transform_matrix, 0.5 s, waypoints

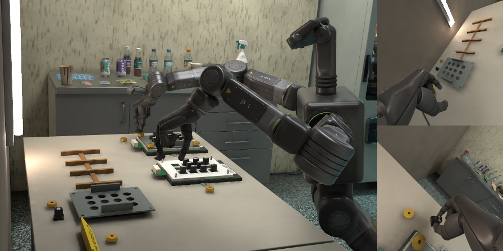R 703 -356 54, 0 0 -100, 64 -77 0, 7, tips 15 31 123, 16 62 124, 6 44 71, -10 40 63, -21 39 56. L 452 371 186, 0 0 -100, -100 1 0, 19, tips 14 -24 125, 15 -71 126, 7 -44 74, -10 -40 66, -21 -39 59. Base. Camera 273 1536 568, 12 -96 -25, -99 -14 6
right matrix: 0.770 0.638 0.004 0.703 0.638 -0.770 0.004 -0.356 0.005 -0.001 -1.000 0.054; gripper: 0.007; thumb: 0.015 0.031 0.123; index: 0.016 0.062 0.124; middle: 0.006 0.044 0.071; ring: -0.010 0.040 0.063; little: -0.021 0.039 0.056
left matrix: -0.009 -1.000 -0.003 0.452 -1.000 0.009 -0.005 0.371 0.005 0.003 -1.000 0.186; gripper: 0.019; thumb: 0.014 -0.024 0.125; index: 0.015 -0.071 0.126; middle: 0.007 -0.044 0.074; ring: -0.010 -0.040 0.066; little: -0.021 -0.039 0.059
base: 0.000 0.000 0.000

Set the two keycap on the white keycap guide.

right matrix: 0.770 0.638 0.003 0.703 0.638 -0.770 0.003 -0.357 0.004 -0.001 -1.000 0.070; gripper: 0.000; thumb: 0.016 0.043 0.120; index: 0.018 0.051 0.121; middle: 0.006 0.044 0.065; ring: -0.010 0.041 0.057; little: -0.021 0.040 0.052
left matrix: -0.008 -1.000 -0.003 0.452 -1.000 0.008 -0.005 0.371 0.005 0.003 -1.000 0.186; gripper: 0.018; thumb: 0.015 -0.024 0.125; index: 0.015 -0.070 0.126; middle: 0.007 -0.044 0.075; ring: -0.010 -0.040 0.065; little: -0.021 -0.040 0.058
